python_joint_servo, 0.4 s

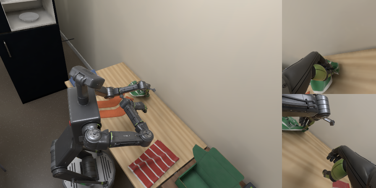R joints 80 10 -91 114 29 -95 84, 447 69 1011, 25 -5 -97, 94 25 23, 36, tips 15 21 124, 21 72 125, 4 73 125, -13 73 122, -27 76 110. L joints 39 18 -18 83 -9 -91 58, 612 327 929, 11 4 -99, -64 -76 -10, 0, tips 16 -40 125, 22 -50 126, 4 -47 125, -13 -47 122, -28 -49 109. Torso joints 470. Base. Camera -4 -795 2217, 31 62 -72, 94 -31 14
right.servo_j([1.396, 0.171, -1.582, 1.986, 0.507, -1.662, 1.466])
right.gripper.move(0.036)
right.move_thumb(0.015, 0.021, 0.124)
right.move_index(0.021, 0.072, 0.125)
right.move_middle(0.004, 0.073, 0.125)
right.move_ring(-0.013, 0.073, 0.122)
right.move_little(-0.027, 0.076, 0.110)
left.servo_j([0.677, 0.323, -0.306, 1.450, -0.153, -1.593, 1.004])
left.gripper.move(0.000)
left.move_thumb(0.016, -0.040, 0.125)
left.move_index(0.022, -0.050, 0.126)
left.move_middle(0.004, -0.047, 0.125)
left.move_ring(-0.013, -0.047, 0.122)
left.move_little(-0.028, -0.049, 0.109)
torso.move(0.470)
base.move(0.000, 0.000, 0.000)

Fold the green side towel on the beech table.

right.servo_j([1.375, 0.261, -1.525, 2.018, 0.553, -1.552, 1.440])
right.gripper.move(0.052)
right.move_thumb(0.015, 0.014, 0.124)
right.move_index(0.021, 0.080, 0.125)
right.move_middle(0.004, 0.081, 0.125)
right.move_ring(-0.013, 0.081, 0.122)
right.move_little(-0.027, 0.083, 0.110)
left.servo_j([0.692, 0.399, -0.274, 1.588, -0.072, -1.639, 0.890])
left.move_thumb(0.021, -0.079, 0.102)
left.move_index(0.018, -0.027, 0.114)
left.move_middle(0.006, -0.036, 0.119)
left.move_ring(-0.013, -0.048, 0.122)
